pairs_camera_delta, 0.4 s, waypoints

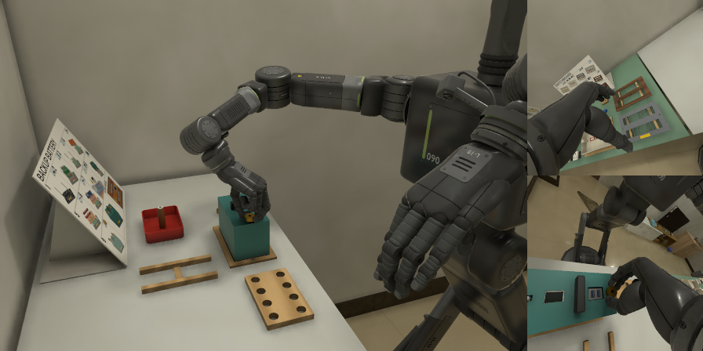R -30 91 1000, 1 90 43, 98 8 -19, 18, tips 15 27 124, 24 60 125, 6 60 125, -10 40 65, -22 39 58. L 184 95 477, 1 91 42, 91 -18 38, 96, tips 15 12 123, 21 -106 124, 4 -106 125, -13 -107 122, -28 -104 102. Base. Camera 627, 0 -91 -42

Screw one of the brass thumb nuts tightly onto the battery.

R: position x=-1 y=+0 z=+0 rotation rx=+0.2 ry=+19.6 rz=+9.8 grip=-16 thumb thumb_x=+1 thumb_y=+12 thumb_z=-3 index index_x=-1 index_y=-6 index_z=-2 middle middle_x=+0 middle_y=-8 middle_z=-3 ring ring_x=+0 ring_y=+0 ring_z=-4 little little_x=+1 little_y=+0 little_z=-4 | L: position x=+0 y=+0 z=+0 rotation rx=-0.1 ry=+0.0 rz=+0.0 | base forward=+0 left=+0 turn_left=+0.0
